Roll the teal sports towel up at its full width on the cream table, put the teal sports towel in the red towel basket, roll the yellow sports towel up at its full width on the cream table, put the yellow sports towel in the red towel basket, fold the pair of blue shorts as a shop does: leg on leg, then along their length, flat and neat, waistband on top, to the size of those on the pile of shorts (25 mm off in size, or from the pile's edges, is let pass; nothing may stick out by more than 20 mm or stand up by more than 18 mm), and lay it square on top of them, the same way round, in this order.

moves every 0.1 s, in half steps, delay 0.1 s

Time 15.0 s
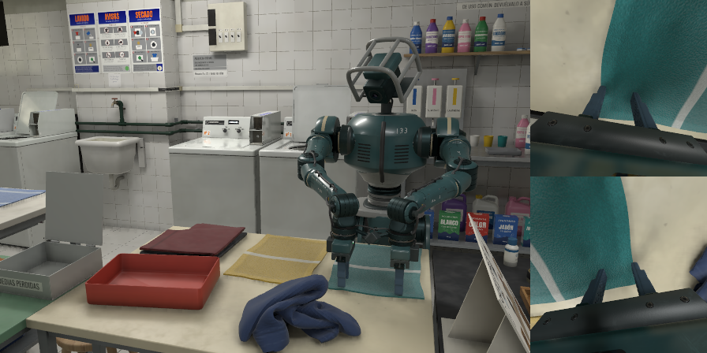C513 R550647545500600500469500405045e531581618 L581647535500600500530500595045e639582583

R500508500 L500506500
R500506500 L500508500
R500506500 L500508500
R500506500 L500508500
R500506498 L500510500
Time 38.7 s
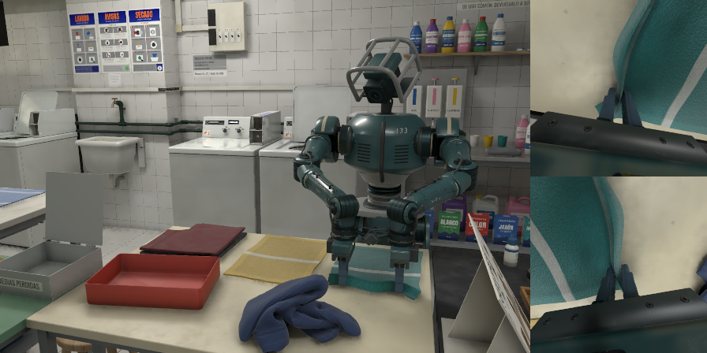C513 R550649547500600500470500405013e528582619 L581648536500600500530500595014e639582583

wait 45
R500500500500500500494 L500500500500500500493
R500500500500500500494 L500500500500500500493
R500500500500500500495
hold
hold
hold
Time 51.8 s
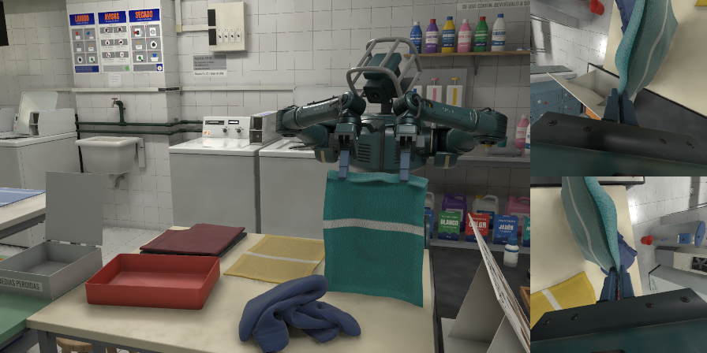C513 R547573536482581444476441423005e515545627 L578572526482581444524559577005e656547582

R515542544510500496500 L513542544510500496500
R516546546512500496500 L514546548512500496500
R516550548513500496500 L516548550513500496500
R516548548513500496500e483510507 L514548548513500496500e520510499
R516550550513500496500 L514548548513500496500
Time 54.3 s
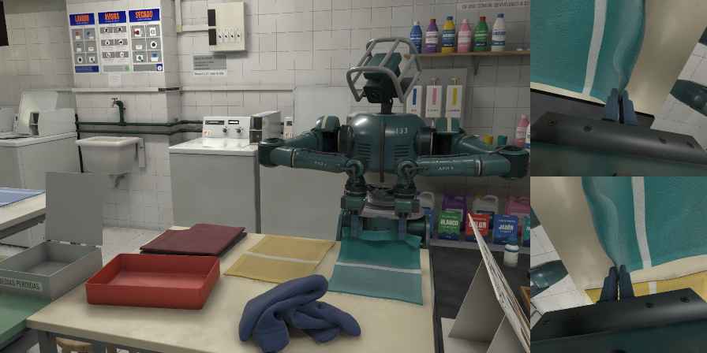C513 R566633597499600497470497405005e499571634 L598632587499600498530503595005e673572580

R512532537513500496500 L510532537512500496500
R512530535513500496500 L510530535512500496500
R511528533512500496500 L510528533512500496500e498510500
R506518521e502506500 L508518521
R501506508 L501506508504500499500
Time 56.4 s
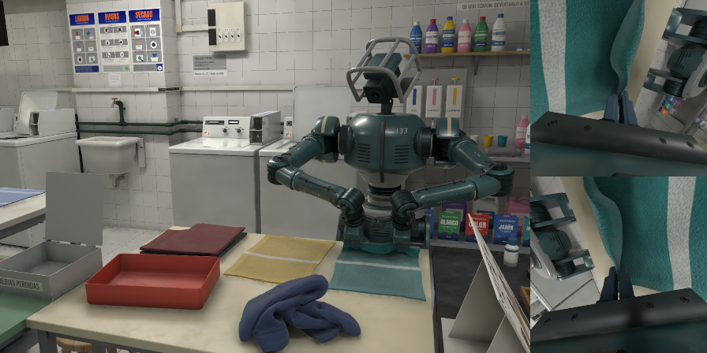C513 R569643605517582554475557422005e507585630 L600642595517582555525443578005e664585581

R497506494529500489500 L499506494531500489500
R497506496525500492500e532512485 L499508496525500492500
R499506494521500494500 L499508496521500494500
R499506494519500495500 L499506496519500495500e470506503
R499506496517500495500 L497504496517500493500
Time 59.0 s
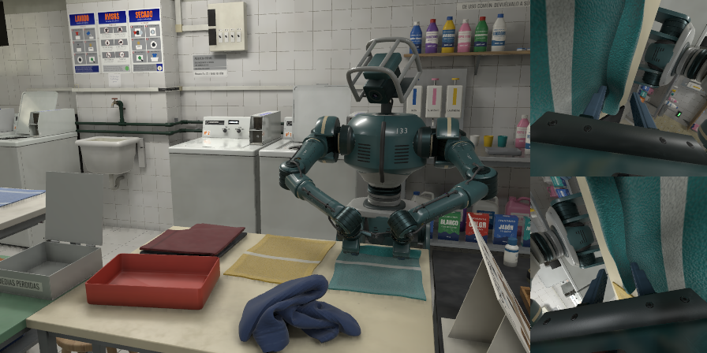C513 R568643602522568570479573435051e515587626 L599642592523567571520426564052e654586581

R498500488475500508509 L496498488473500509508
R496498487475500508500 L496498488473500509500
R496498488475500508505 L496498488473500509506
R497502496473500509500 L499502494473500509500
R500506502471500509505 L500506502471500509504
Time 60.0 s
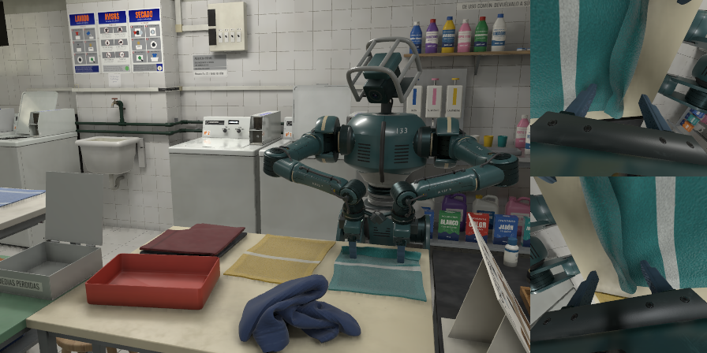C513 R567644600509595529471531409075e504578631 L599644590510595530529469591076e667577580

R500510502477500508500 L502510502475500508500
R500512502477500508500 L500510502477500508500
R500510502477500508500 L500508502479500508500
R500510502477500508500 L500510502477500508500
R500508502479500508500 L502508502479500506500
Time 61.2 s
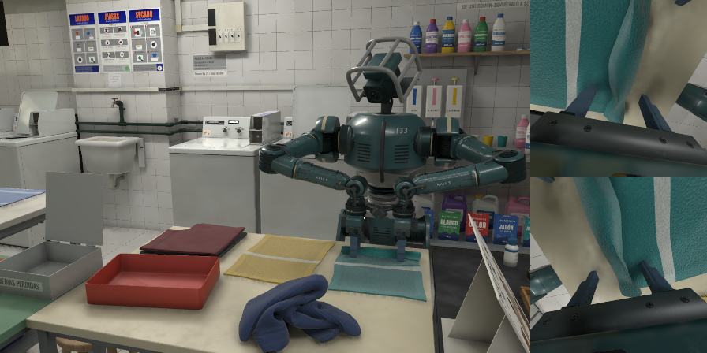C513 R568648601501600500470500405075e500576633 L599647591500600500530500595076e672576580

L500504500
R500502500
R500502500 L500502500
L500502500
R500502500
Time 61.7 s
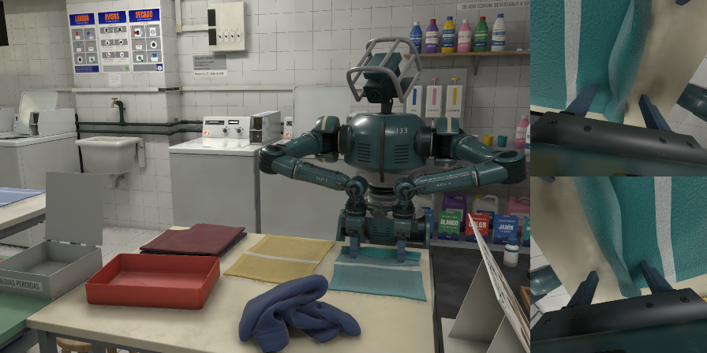C513 R568648601501600500470500405075e500577633 L599647591500600500530500595076e672576580

R500502500 L500502500
hold
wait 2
R500502500 L500502500
hold
R500502500 L500502500
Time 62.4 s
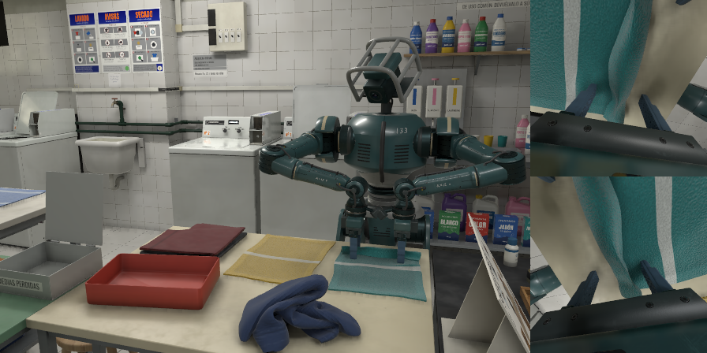C513 R568649601501600500470500405075e500577633 L599648591500600500530500595076e672576580

R500502500 L500502500
L500504500
R500502500 L500504500
hold
R500504500 L500502500
hold
R500502500
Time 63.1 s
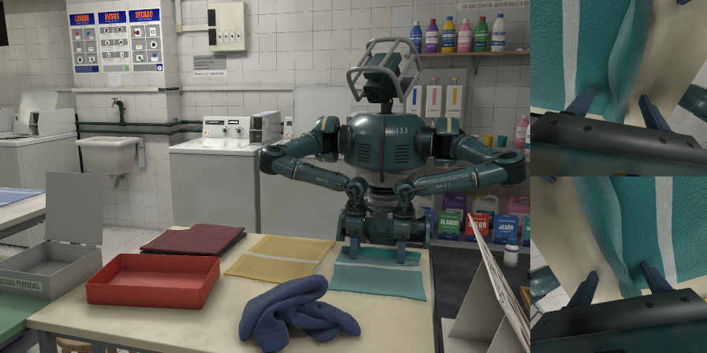C513 R568649601501600500470500405075e500577633 L599649591500600500530500595076e672576580

L500504500
hold
L500502500
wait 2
R498500498500500502497 L500500500502502498497
R497498496500500502495 L500498502
R497498494 L498498502502500500495
R497496494502500500500 L498498502500500500500
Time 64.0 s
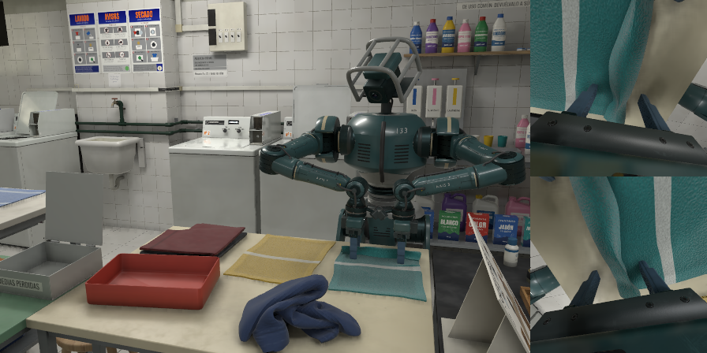C513 R567649601500600500470499405070e500577633 L599648591501600500531500595070e671576580

L500498500
R500498498
hold
R500500500500500500492 L500500500500500500492
hold
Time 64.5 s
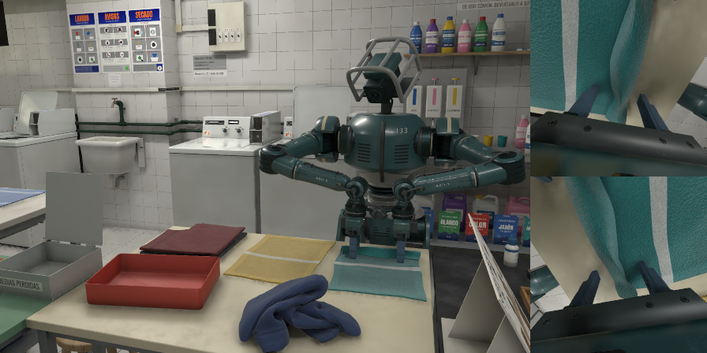C513 R567648600500600500470500405069e500577633 L599648591501600500531500595066e671576580

hold
hold
R500500500500502500492 L500500500500500500492
hold
R500500498500500500500
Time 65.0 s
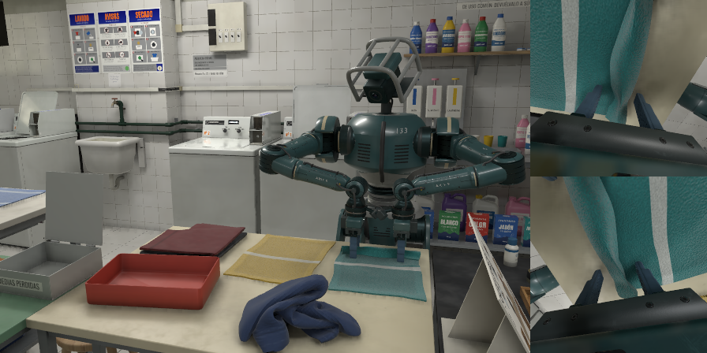C513 R567648600500600500469500405054e500577633 L599648591501600500531500595054e671576580

R500500498500498500491 L500500498500500500491
hold
hold
R500500500500502500495 L498500500500500500495
hold
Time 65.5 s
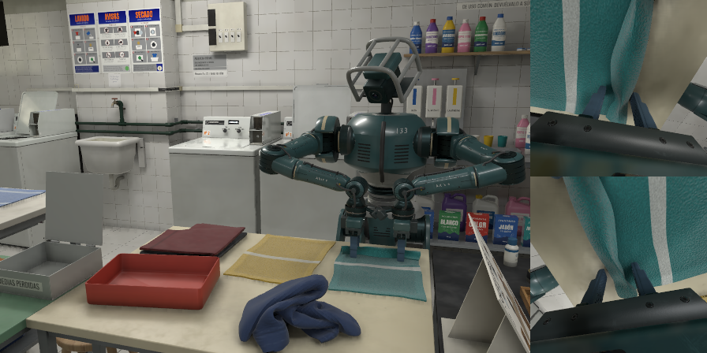C513 R567648600500600500470500405041e501577633 L599648591501600500531500595041e671576580

R500500502500500500500 L500500502
hold
R500500502500500500495 L502500502500500500495
hold
hold
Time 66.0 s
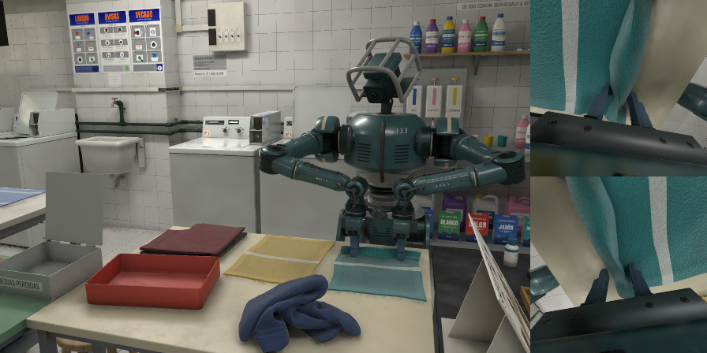C513 R567648600500600500469500405035e500577633 L599648592501600500531500595035e671576580

hold
R500500500500500500495 L500500500500500500495
R500500502 L500500502
hold
hold
hold
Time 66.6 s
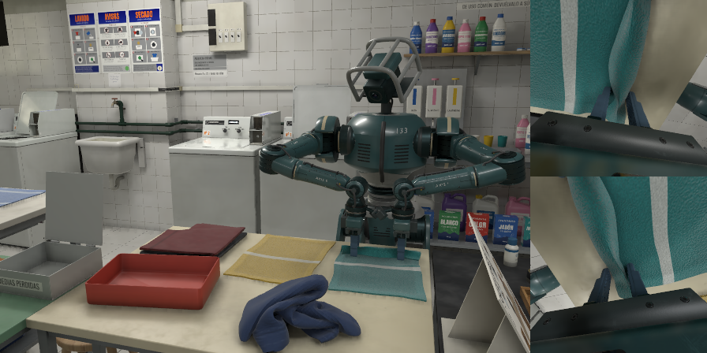C513 R567648600500600500469500405030e500577633 L599648592501600500531500595030e671576580

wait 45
R500500500500500500495 L500500500500500500495
hold
R500500502 L500500502
R500500502500500500497
hold
hold
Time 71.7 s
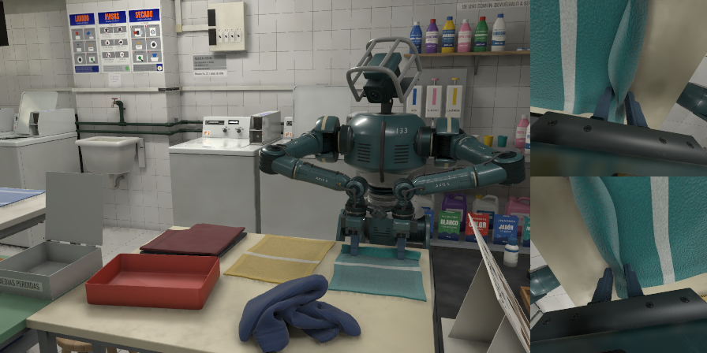C513 R567648601500600500469500405022e500577633 L599648592501600500531500595025e671576580

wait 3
R500500500500500500503
hold
hold
R500500500500500500497
hold
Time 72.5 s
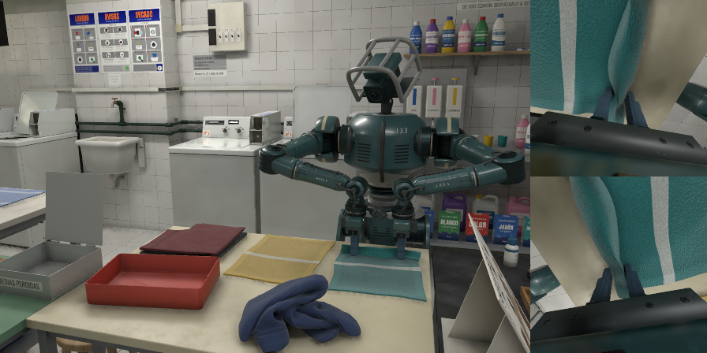C513 R567648601500600500469500405025e500577633 L599648592501600500531500595025e671576580

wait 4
R500500500500500500503
hold
hold
R500500500500500500497
hold
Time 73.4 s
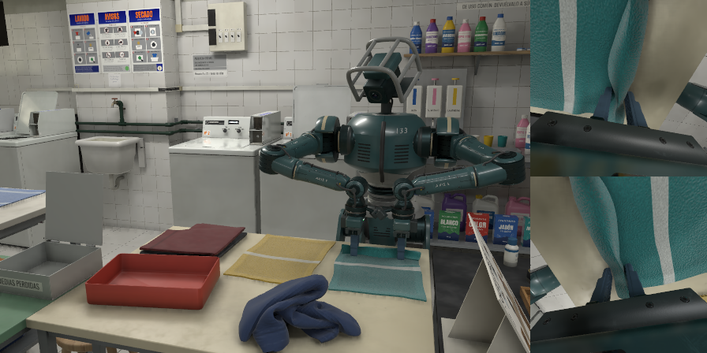C513 R567648601500600500469500405025e500577633 L599648592501600500531500595025e671576580

hold
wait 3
R500500500500500500503
hold
hold
R500500500500500500497
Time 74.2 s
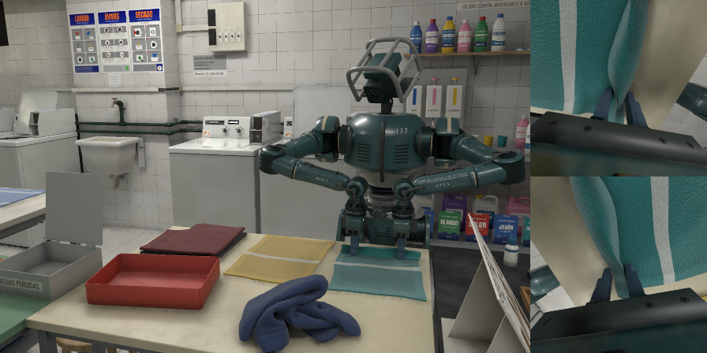C513 R567648601500600500469500405025e500577633 L599648592501600500531500595025e671576580

hold
hold
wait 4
R500500500500500500503
hold
hold
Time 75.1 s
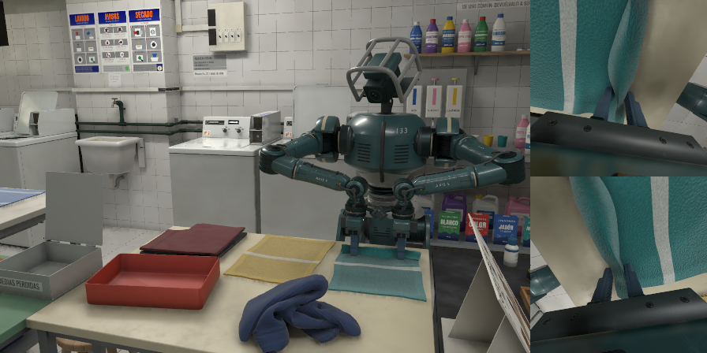C513 R567648601500600500469500405025e500577633 L599648592501600500531500595025e671576580

R500500500500500500497
hold
hold
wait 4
R500500500500500500503
hold
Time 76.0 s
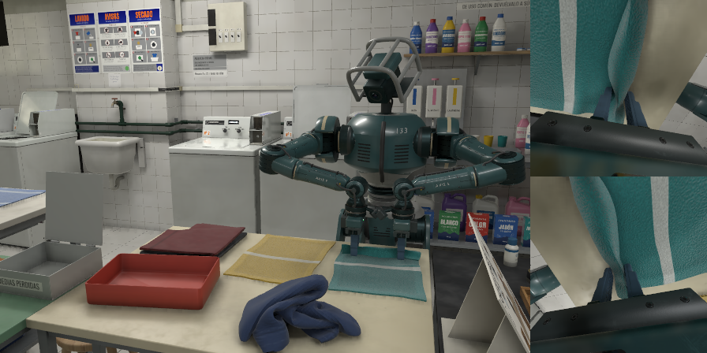C513 R567648601500600500469500405022e500577633 L599648592501600500531500595025e671576580

hold
R500500500500500500494 L500500500500500500495
hold
hold
L500500500500500500497
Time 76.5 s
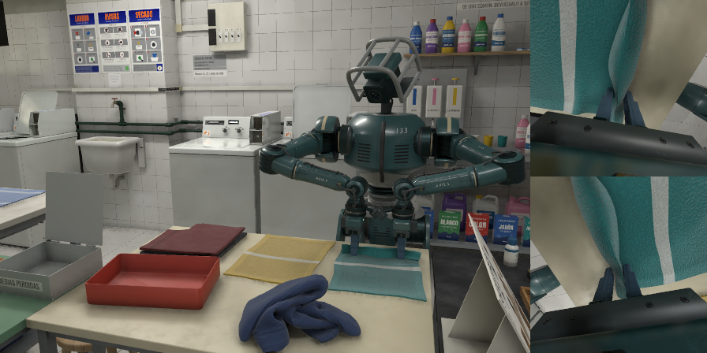C513 R567648601500600500469500405019e500577633 L599648592501600500531500595020e671576580

hold
hold
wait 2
R500498502502500500496 L500498500502500500497
R502498502504498499491 L500498500504500499504
R502498500504498497500 L500498500506500499500
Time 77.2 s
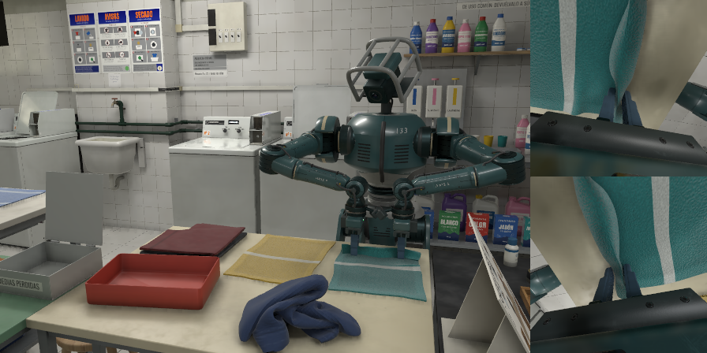C513 R567648601500600501469501405019e500577633 L599648592501600501531499595011e671576580

R502498500504500497500 L502498500506498499497
hold
hold
hold
hold
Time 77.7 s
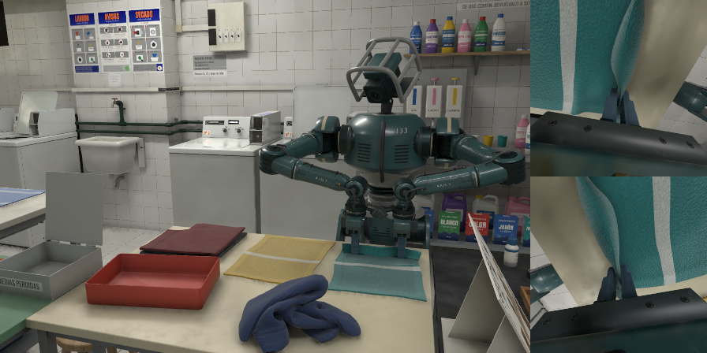C513 R567648601501600503469503405010e500577633 L599647592501600504530496595008e672576580

hold
L500500500500500500506
hold
hold
L500500500500500500497
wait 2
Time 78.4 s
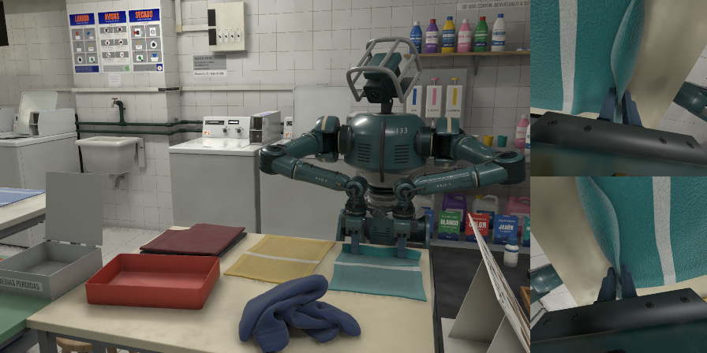C513 R567648601501600503470503405010e500577633 L599647592501600504530496595011e672576580

L500500500500500500497
hold
R500500500504500499500 L500500500502500500503
R500496500513500496500 L498498500512502498500
R500496500515500493500 L498498498515500495500
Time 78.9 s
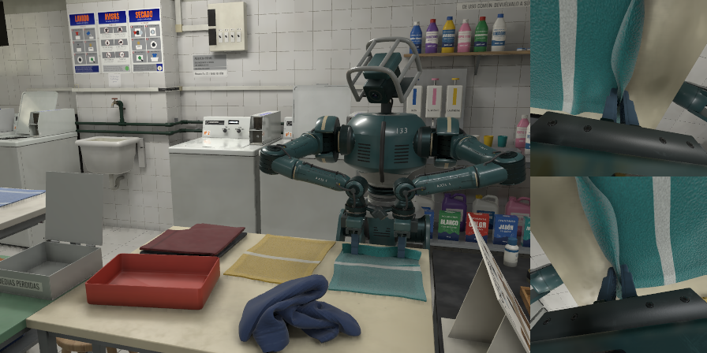C513 R567648601501600504469504405010e501577633 L599647592501600504530495595008e672576580

L500498498510500496500
hold
hold
hold
R500498500512500496497 L500498498512500496497
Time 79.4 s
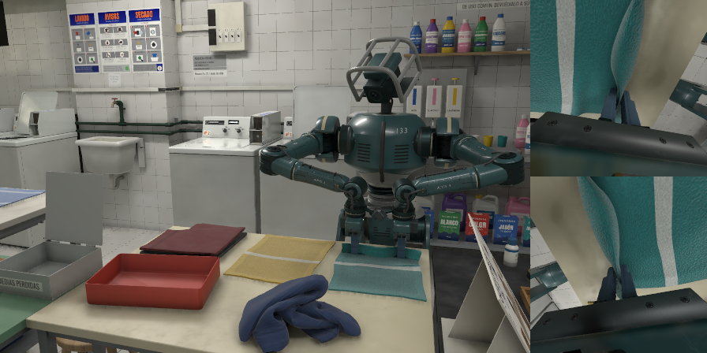C513 R567647601504599511470511405010e501578633 L599647592504599511530488595010e671577580

R500496500523500492500 L500496498523500492500
R502494500529500489500 L497496496529500491500
R500494500529500489500 L497496496527500491500
R500494500527500491500 L499494496527500491500
R500494500527500491500 L500494498527500491500
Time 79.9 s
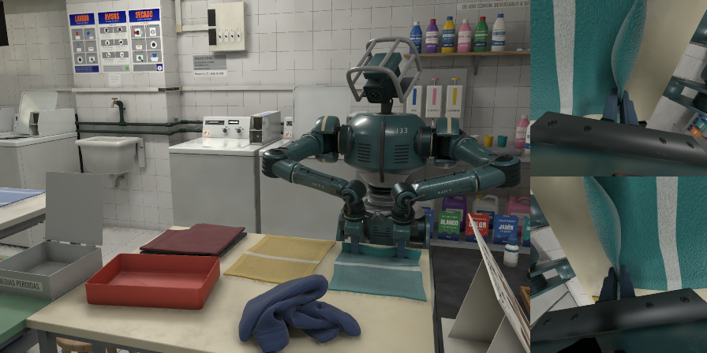C513 R567646601511595531471533410007e504580631 L599646591510595531529468590007e667579580

R500496498527500491500 L499496496527500491500
R499498496527500489500 L499498496527500491500
R499500494527500489500 L499500494527500491500
R499500494527500491500 L499500494527500491500
R497498494525500492500 L497500494525500492500
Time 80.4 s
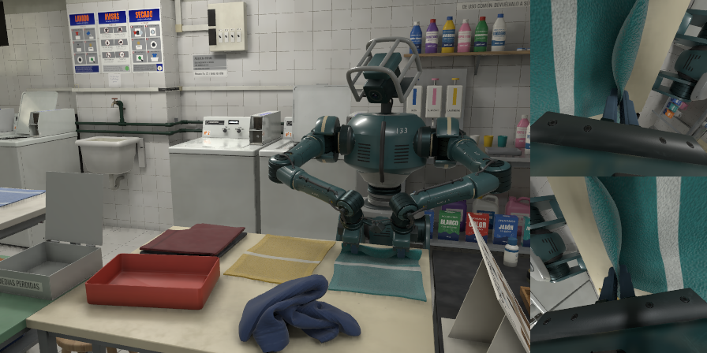C513 R567645600517584551475554420007e509584628 L599645590516584551526446580007e661583580

R497498494525500492500 L497498494525500492500
R499498494525500492500 L499498494527500491500
R499498494525500492503 L499498496525500492504
R500496498e523506490 L500498498515500495500
R500494502506500499511e506496497 L500496502506500497510
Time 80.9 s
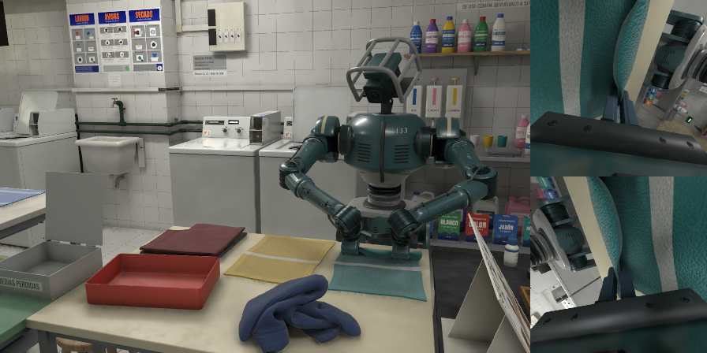C513 R567645599522569569479573434009e518589625 L598645589522569569521427565010e652588582

R501492504e498494498 L503492504
R501494504500500500512e494494501 L503492504498500500511
R501494504 L501492504e508490497
R501494504498500500509 L500494502498500500510e504488497
R499494496492500503500 L497494496492500501500
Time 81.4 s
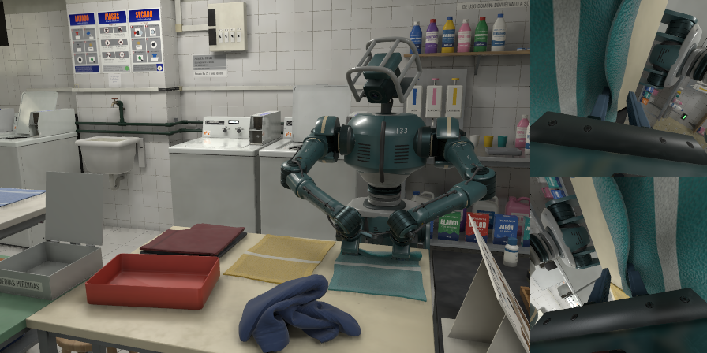C513 R567643599523567571480574436030e518588624 L598643589523567571521426564030e652587582

R496494488485500505509 L496496488485500505508
R495494485481500505500 L496494487481500507500
R494496487481500507509 L495496485481500507509
R496496487481500507500 L495496485481500507500
R495496485479500508500 L495496485479500506503
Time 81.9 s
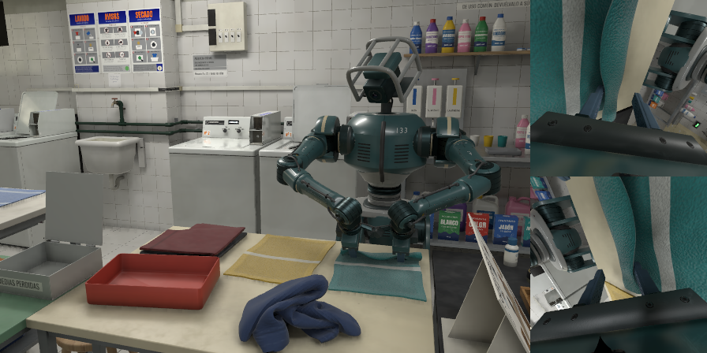C513 R566642597519577561476564426055e513583626 L597642587519577560524437574056e656583580

R499496492477500508500 L497496492477500508500
R500498502473500509505 L500498500473500509500
R501500504471500509500 L501498504471500509500
R501500504473500509500 L501498506471500509505e528476497
R501500504473500511500 L501500504473500509500
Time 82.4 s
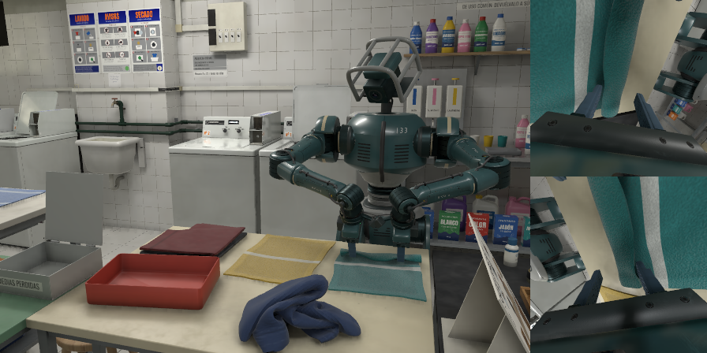C513 R566641596513590541473543414060e507579629 L597641586513590541528457586062e663578580

R501498504471500511505 L503498504473500509500
R503498504471500511500e480474511 L503498504471500509500
R503498504473500509500 L501498504471500509500
R501500504473500509500 L501500506473500509500
R501504506473500509500 L501502506473500509500
